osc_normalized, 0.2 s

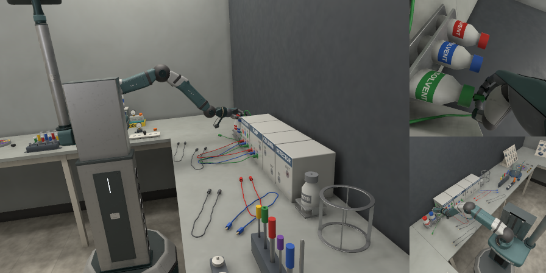R 141 -801 158, -45 -81 -38, 81 -55 22, 2, tips 13 37 105, 19 62 106, 6 45 63. Base. Camera -1487 -340 588, 95 -11 -30, -14 -99 -8

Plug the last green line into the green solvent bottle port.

[0.002, 0.001, 0.034, 0.022, 0.015, 0.000, 0.90, -0.002, -0.011, 0.008, -0.005, 0.009, 0.001, 0.000, 0.000, 0.000, 0.000, 0.000, 0.000]
